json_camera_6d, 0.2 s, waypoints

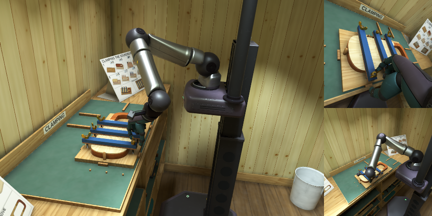R -106 130 1026, -5 91 40, -66 -33 67, 30, tips 15 16 124, 17 80 126, 7 43 74, -10 41 66, -21 40 59. Base. Camera 647, 5 -91 -41
{"arm": {"position": [-0.106, 0.130, 1.026], "rotation": [-0.748, 0.233, -0.621, -0.661, -0.332, 0.673], "gripper": 0.030, "thumb": [0.015, 0.016, 0.124], "index": [0.017, 0.080, 0.126], "middle": [0.007, 0.043, 0.074], "ring": [-0.010, 0.041, 0.066], "little": [-0.021, 0.040, 0.059]}, "base": [0.000, 0.000, 0.000]}

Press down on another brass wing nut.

{"arm": {"position": [-0.095, 0.131, 1.028], "rotation": [-0.753, 0.238, -0.614, -0.657, -0.332, 0.677], "gripper": 0.029, "thumb": [0.015, 0.016, 0.124], "index": [0.014, 0.077, 0.125], "middle": [0.007, 0.044, 0.073], "ring": [-0.010, 0.040, 0.066], "little": [-0.022, 0.040, 0.059]}, "base": [0.000, 0.000, 0.000]}
